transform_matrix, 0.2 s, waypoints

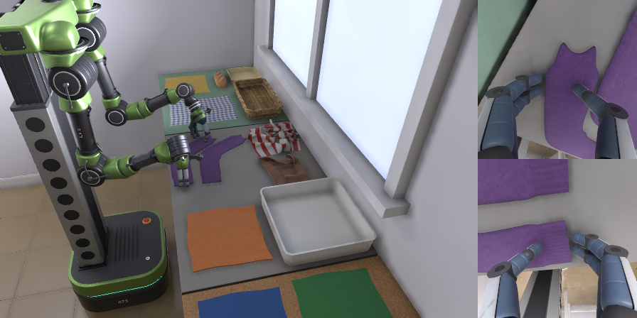R 384 -204 20, 1 5 -100, -8 -99 -5, 45, tips 0 -32 146, 12 31 147, -12 31 147. L 494 97 19, 3 -4 -100, 56 -83 5, 48, tips 0 33 146, 12 -32 147, -12 -32 147. Base. Camera 357 -1368 975, 17 78 -60, 98 -22 -1
right matrix: 0.996 -0.084 0.006 0.384 -0.084 -0.995 0.054 -0.204 0.002 -0.055 -0.999 0.020; gripper: 0.045; thumb: 0.000 -0.032 0.146; index: 0.012 0.031 0.147; middle: -0.012 0.031 0.147
left matrix: 0.827 0.561 0.026 0.494 0.562 -0.826 -0.042 0.097 -0.002 0.050 -0.999 0.019; gripper: 0.048; thumb: 0.000 0.033 0.146; index: 0.012 -0.032 0.147; middle: -0.012 -0.032 0.147
base: 0.000 0.000 0.000

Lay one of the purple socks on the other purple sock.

right matrix: 0.996 -0.084 0.013 0.383 -0.085 -0.995 0.051 -0.204 0.008 -0.052 -0.999 0.017; gripper: 0.043; thumb: 0.000 -0.030 0.146; index: 0.012 0.029 0.147; middle: -0.012 0.029 0.147
left matrix: 0.827 0.561 0.027 0.494 0.562 -0.826 -0.043 0.098 -0.001 0.051 -0.999 0.016; gripper: 0.046; thumb: 0.000 0.031 0.146; index: 0.012 -0.030 0.147; middle: -0.012 -0.030 0.147
